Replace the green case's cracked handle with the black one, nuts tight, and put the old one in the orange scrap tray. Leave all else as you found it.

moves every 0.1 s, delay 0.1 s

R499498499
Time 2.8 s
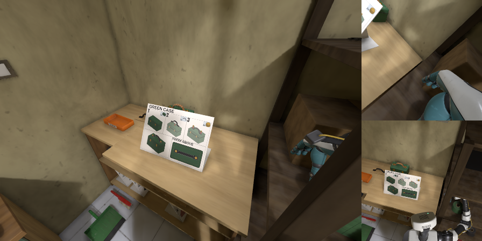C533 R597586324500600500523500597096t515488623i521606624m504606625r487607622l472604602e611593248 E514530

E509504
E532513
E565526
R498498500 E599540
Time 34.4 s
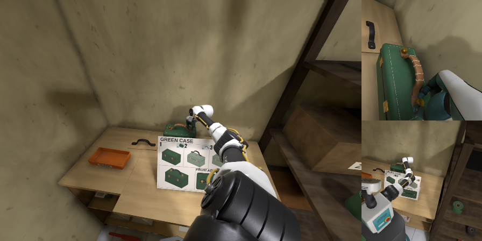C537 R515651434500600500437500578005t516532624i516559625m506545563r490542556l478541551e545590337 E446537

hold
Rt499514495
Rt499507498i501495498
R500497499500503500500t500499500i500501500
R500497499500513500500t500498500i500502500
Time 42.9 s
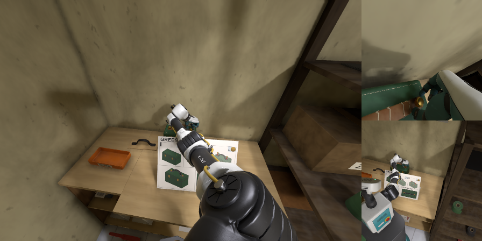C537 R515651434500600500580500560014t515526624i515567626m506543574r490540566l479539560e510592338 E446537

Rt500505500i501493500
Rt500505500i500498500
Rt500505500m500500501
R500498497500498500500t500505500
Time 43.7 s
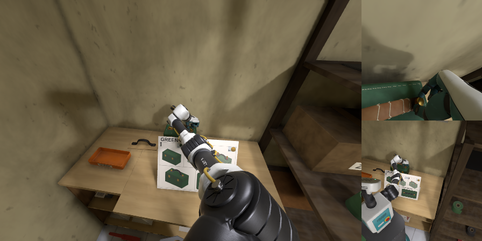C537 R515651434500600500571499570005t516533624i516562626m506544574r490540565l479539559e516597336 E446537

R500498497500464500500t500515495m500500497r500500497l501500497
R500498498500453500500m500500497r500500497
R500497498500448500500m500500497
R500497498500450501500m500500497r500500497l500500498
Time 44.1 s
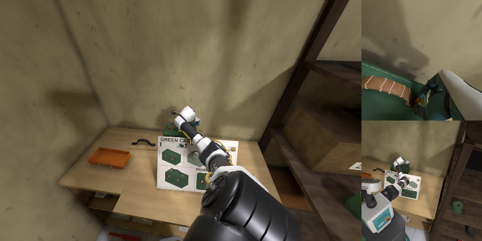C537 R515651434501600500531500595005t516533624i517561626m506544570r491540562l480539555e534601333 E446537

R500498498500455501500
R500498499500461501500m500500497r499500497l500501498
R500497499500465500500
R500497499500468500500m500500497r499501498l500501499
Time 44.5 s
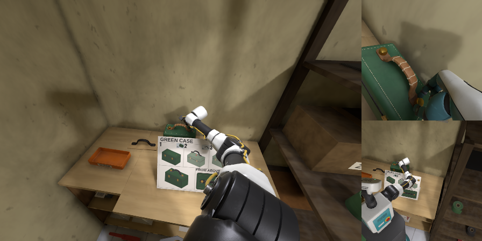C537 R515651434501600500470500595005t515533624i517560626m506544566r491539559l479539553e547594334 E446537

R500498499500472500500
R500497499500483501500
Rt501515495i501486495m500501499r500502499l500501499
hold
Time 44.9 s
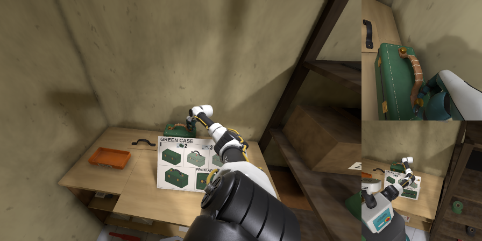C537 R515651434501600500438500579005t515531624i517559626m506544564r490540557l479540552e545590337 E446537

hold
Rt501510498i502492498
R500498499500503500500t500502500i501499500r500499500
R501498499500513500500t500498500i500502500m500499500
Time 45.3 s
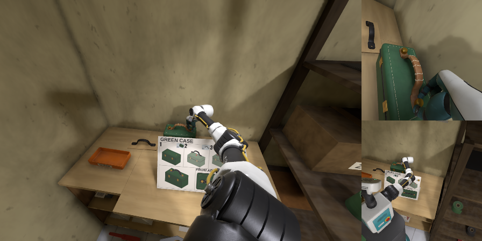C537 R515651434500600500437500578006t515531624i516559626m506545563r490542556l478541551e545590337 E446537

R500498499500524500500t500497500i500504500
R500498498500531500500t500495499i499508499m500500502r500500502l500499501
R499498498501534500500t500495499i499507499m500498504r500499504l501498503
R499498498501538500500t500498500i499504500m500499507l501499505
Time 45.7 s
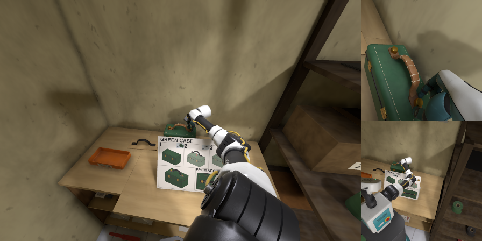C537 R515650434500600500459500591011t515527625i516563626m506544563r490541557l478541551e547592335 E446537

R499498498500543500500m500499507r500500506
R499498498500548500500t500501500m500501505l500500502
R500499499500554500500t500501500m500501504l500500502
R499499499500550500500m500500502r500500502
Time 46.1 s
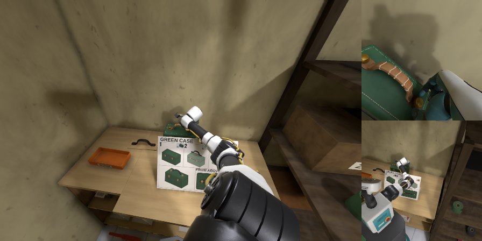C537 R515650434500600500513500599015t515525625i515568626m507543571r490540563l479540556e540599333 E446537

R498498498500540499500m500500502r500500502l500500502
R499498497500530499500l500500502
R500498497500527499500
R500498497500525500500
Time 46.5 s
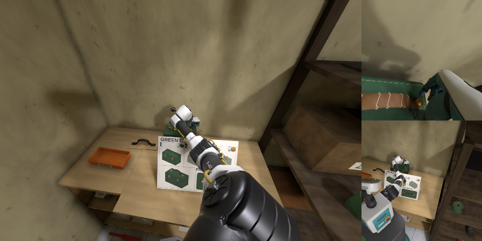C537 R515650434500600500564500577015t515526624i515568626m507543573r490540566l478539558e521599335 E446537

R499498497500516500500
R499498497500507499500
hold
hold
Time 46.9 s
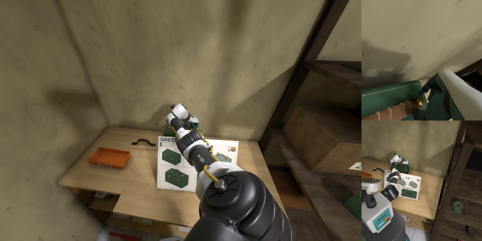C537 R515651434500600500580500560015t515526624i515568626m507543574r490540566l478539559e509591339 E446537

hold
hold
hold
R500498496t500501500
hold
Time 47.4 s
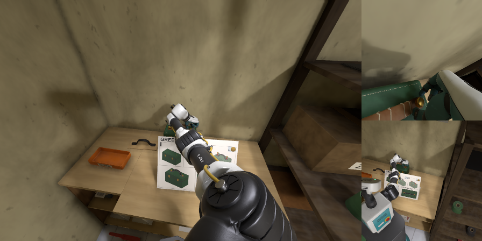C537 R515651434501600500580499560015t515526624i515568626m507543574r490540566l478539559e508591339 E446537

R501498496
hold
hold
R501497497
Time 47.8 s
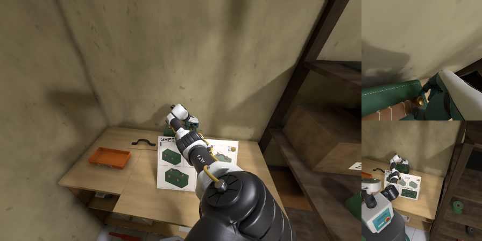C537 R515651434501600500580499560014t515527624i515568626m507543574r490540566l478539559e509592339 E446537

Rt500505500i500494500
R501497497500500501500
Rt500505500i500494500
Rt500504500i500498500
R500497497500499500500t500504500
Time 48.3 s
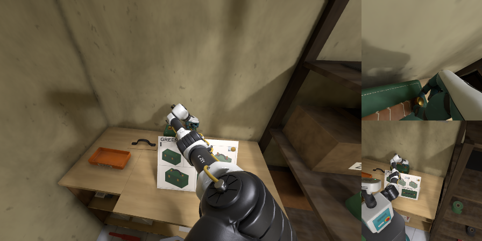C537 R515651434500600500580500560007t515532624i515563626m507543574r490540566l478539559e509592338 E446537

Rt501501500i501495499
R501498498500495500500t501506498i502489497m500500499r500500499l501500499
R501498498500486500500t501511496i502484495m500500497r500500497l501500497
R501497497500478500500t501514495i502483494
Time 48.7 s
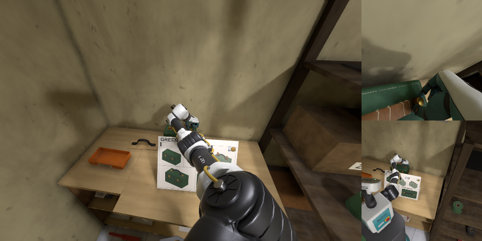C537 R515651434500600500577500563005t515532624i516562626m507543573r490540565l479539559e510592338 E446537

R500497497500474500500t501515495m500500497r500500497
R500497497500472501500m500500497r500500497l500500498
R500497498500463501500m500500497l500500498
R500497498500451501500t500514496m500500497r500500497l500501498
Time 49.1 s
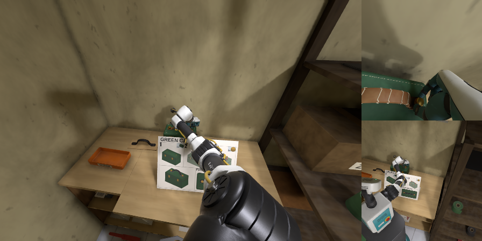C537 R515651434500600500551500586004t516533624i515561626m507543569r490540562l479540555e524600334 E446537

R500497498500448500500
R500497498500450501500m500500497r500501497l500501498
R500497498500456501500
R500497498501461501500
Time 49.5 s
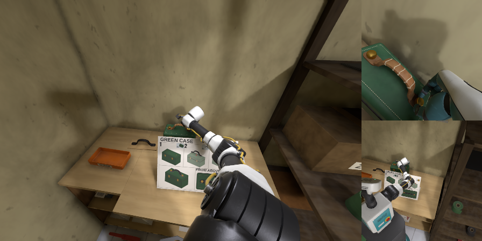C537 R515651434501600499487501599005t515533624i515561625m507543566r490541559l479541553e543597333 E446537

R500497499501466501500m500501498r499501498l500501498
R500497499500467501500
R500497499500474501500
Ri502486495m500501498r500502499
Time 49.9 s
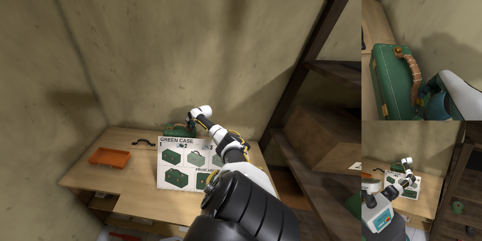C537 R515651434500600500444500583005t516532625i516560625m507544564r490542556l478542551e546591336 E446537

R500497499500496500500
hold
hold
Rt500511496i502490497
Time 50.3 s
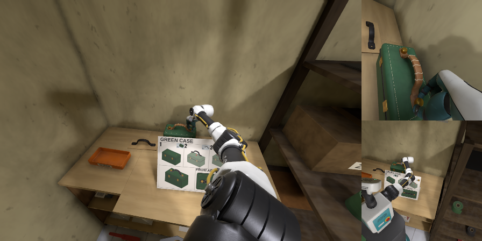C537 R515651434500600499437500578006t516532625i516560625m507545562r490543556l478542551e544590337 E446537

R500497499500503500500t500504499i501497499
R500497499500513500500t500499500i500501500
R500497498500523500500t500497500i499503500
R500497498501530500500t500496500i499505500
R499498498501534500500t499496500i499507500m500499505r500498503l500498504
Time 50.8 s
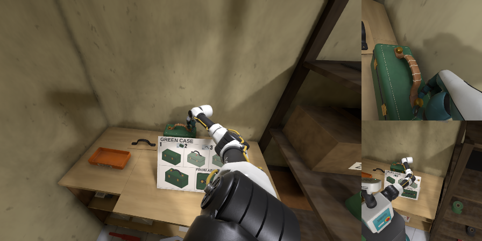C537 R515651434500600499450501586009t516529625i516561625m507545562r490543556l478542551e547591336 E446537

R499499498500538500500i500505500m500497506r500496505l500499503
R499499498500542500500t499499500i500502500m499500506r500499505l501498506
R499498498500547499500m499500503r500499503l501499504
R500499498500554499500m500500502r500500502l500500503
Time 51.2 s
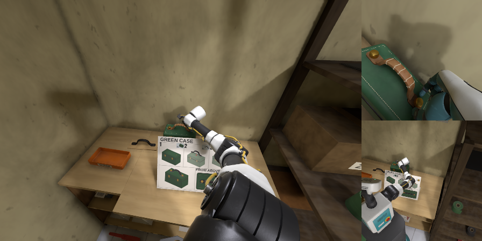C537 R515650434499600500496500600015t515526625i515568625m507543568r490540560l478540554e544597333 E446537

R499499498500551499500m500500502r500500502l500500502
R498499498500541499500m500500502r500500502l500500502
R499498498499531499500m500500502r500500502
R500498497499528500500m500500502r500500502
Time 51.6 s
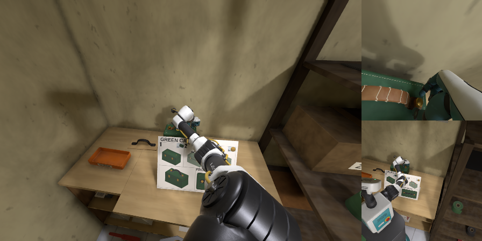C537 R515650434500600500557500582015t515526625i515567625m506544570r490541563l478539558e525600334 E446537

R500498497500524500500m500500502r500500502
R499498496500515499500m500500502r500500502
Rm500500502
Rm500500502
